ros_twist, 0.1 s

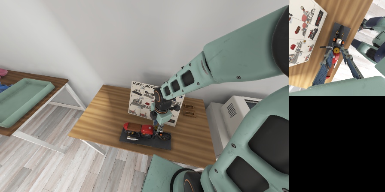R 263 193 229, -1 0 -100, -67 -74 1, 34. Base. Camera -8 165 803, 60 25 -76, 38 -92 0

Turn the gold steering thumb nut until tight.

twist: {linear: {x: -0.008, y: -0.008, z: 0.193}, angular: {x: -0.04, y: -0.01, z: 0.00}}
gripper: {position: 0.073}
cmd_vel: {linear: {x: 0.000, y: 0.000}, angular: {z: 0.00}}
